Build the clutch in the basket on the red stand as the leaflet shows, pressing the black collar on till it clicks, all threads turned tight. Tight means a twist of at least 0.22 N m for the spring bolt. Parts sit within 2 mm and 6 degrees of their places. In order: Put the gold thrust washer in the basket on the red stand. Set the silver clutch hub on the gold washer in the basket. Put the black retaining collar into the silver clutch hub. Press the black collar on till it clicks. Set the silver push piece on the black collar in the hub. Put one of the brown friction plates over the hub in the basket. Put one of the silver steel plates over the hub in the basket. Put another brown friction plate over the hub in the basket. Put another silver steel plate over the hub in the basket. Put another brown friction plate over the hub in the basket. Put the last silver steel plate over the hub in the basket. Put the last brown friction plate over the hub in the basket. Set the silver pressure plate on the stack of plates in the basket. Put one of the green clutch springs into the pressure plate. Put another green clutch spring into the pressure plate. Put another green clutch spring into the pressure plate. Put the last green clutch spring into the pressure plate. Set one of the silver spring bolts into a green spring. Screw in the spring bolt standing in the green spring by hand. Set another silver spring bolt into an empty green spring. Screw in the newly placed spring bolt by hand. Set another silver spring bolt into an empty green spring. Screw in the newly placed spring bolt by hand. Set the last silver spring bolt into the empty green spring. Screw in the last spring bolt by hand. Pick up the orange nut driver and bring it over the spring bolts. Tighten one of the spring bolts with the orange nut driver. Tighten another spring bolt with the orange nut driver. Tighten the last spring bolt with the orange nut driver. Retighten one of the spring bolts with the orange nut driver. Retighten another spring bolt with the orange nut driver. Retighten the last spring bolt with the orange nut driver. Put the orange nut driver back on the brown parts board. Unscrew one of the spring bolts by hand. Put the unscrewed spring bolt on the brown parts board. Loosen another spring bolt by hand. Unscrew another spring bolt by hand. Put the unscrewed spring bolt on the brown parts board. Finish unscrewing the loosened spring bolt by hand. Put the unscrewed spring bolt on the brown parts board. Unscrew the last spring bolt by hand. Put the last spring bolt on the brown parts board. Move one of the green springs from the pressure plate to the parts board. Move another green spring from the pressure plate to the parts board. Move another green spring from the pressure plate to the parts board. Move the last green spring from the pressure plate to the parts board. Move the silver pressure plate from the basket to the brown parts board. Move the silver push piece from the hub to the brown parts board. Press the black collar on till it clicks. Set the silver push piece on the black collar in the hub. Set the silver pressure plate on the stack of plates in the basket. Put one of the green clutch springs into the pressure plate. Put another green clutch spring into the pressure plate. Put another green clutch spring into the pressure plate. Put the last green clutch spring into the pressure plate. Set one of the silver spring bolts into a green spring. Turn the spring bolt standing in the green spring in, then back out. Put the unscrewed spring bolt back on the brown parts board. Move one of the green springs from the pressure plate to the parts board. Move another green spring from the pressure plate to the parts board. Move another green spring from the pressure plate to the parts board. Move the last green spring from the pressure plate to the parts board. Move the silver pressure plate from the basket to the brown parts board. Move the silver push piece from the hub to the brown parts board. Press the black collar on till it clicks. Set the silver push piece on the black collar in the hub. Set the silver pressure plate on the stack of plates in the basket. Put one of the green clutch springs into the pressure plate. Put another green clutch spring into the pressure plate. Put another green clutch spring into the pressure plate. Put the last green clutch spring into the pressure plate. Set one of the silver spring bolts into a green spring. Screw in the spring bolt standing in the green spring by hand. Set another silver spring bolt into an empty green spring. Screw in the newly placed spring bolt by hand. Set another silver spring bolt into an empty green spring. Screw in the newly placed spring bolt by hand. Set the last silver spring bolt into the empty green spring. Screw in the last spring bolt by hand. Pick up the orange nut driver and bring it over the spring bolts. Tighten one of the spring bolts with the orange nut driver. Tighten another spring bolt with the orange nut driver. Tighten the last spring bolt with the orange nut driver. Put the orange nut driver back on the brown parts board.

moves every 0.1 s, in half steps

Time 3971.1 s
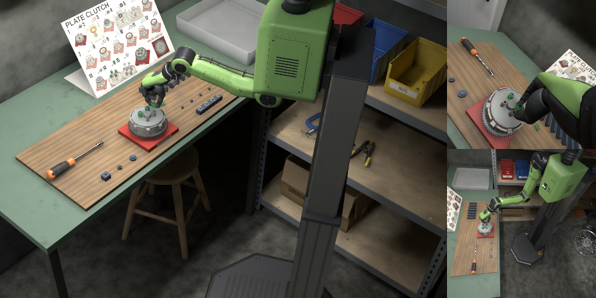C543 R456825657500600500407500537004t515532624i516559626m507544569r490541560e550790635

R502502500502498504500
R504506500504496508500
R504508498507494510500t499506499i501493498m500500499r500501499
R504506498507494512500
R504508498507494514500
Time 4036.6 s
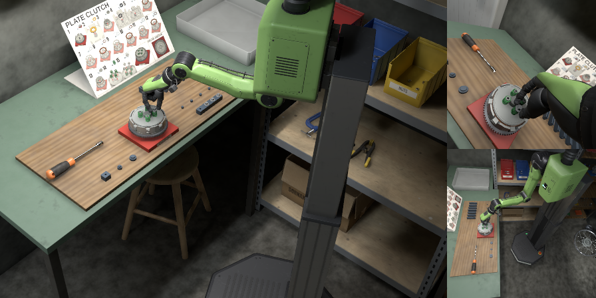C543 R457830657500600500407500537000t504538625i526556626m506545575r490542566e551790634

Rt506503500i497496499m500500501
Rt506503499i497497498
Rt507503499i496497498r500500501
R500504500t508502499i496498499
Rt509502499i496499499
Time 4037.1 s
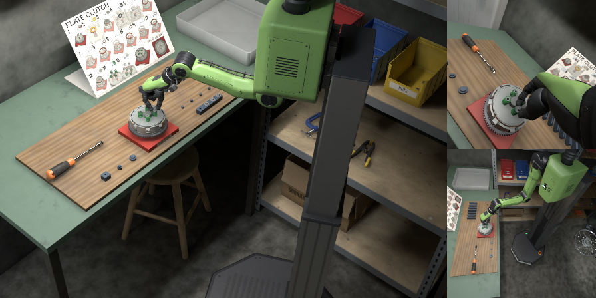C543 R456829657500600500407500537000t507537625i521555625m506545575r490542567e551790634

Rt509503499i496499499
Ri496498499
Rt507504499
Rt505498500i499503501
Rt504495500i499506501
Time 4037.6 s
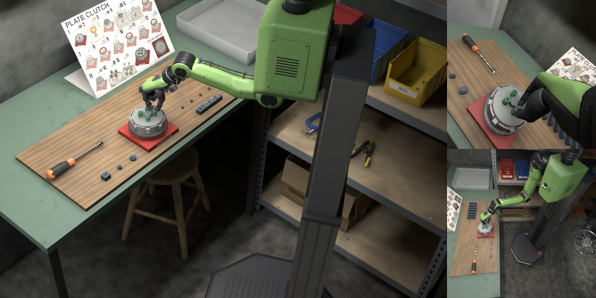C543 R456829657500600500407500537001t514535625i516557625m506545575r490542567e551790634

Rt503494500i499507500
Rt497496500i502505500
Rt491500500i508500500
Rt487505500i511496500
Rt489507500i510494500
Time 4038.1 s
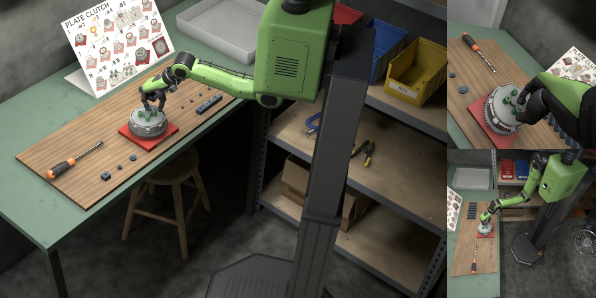C543 R457830657500600500407500537008t508531625i523562626m506545576r490542567e551790634

Rt495507500i504494500
Rt502507499i499494499
Rt506507500i496493499
Rt506504500i496495499
Rt506504500
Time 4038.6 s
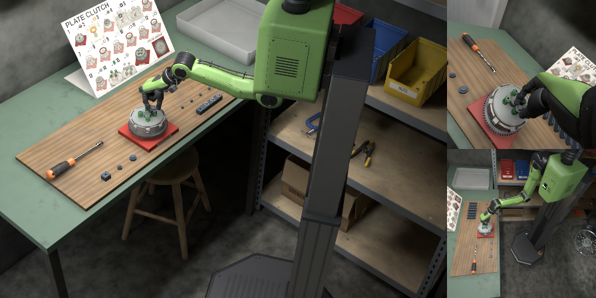C543 R457830657500600500407500537000t504538625i525556626m506545576r490542567e551790634

Rt506503499i497497498
Rt507503499i497497498
R500502500t507503499i496497498
Rt508503499i497498499
Rt508503499i497498499
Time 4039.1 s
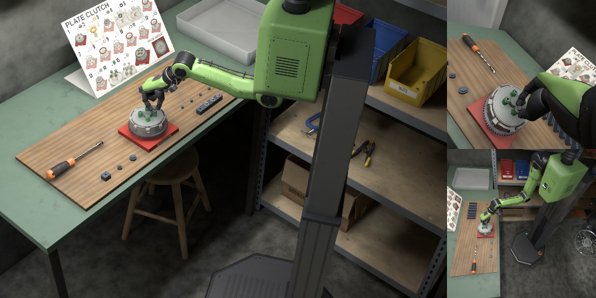C543 R456829657500600500407500537000t507537624i521556625m506545576r490542567e551790634

Rt508502499i497498499
Ri497498499
Rt504498501i498503501
Rt502496501i499506501
Rt502494501i500508501
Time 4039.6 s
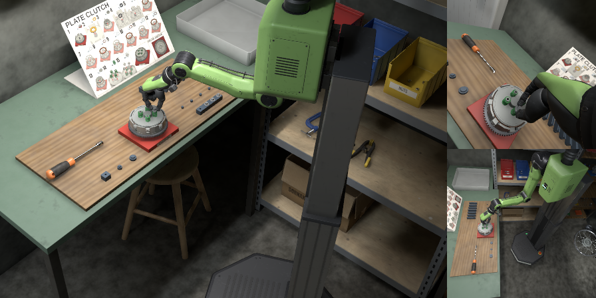C543 R456829657500600500407500537003t512534625i517558625m506545576r490542567e551790634

Rt499496500i502506500
Rt495499500i506501500
Rt491503500i509497500
Rt491505500i509494500
Rt495506500i505494500
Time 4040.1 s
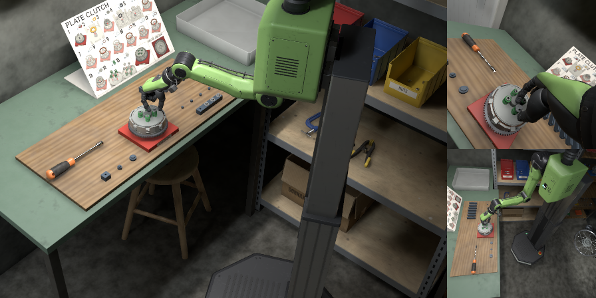C543 R457830657500600500407500537005t505532625i527561626m506545576r490542567e551790634

Rt500507499i500494499
Rt504507499i496493499
Rt505507499i495494499
Rt506504500
Ri497496499
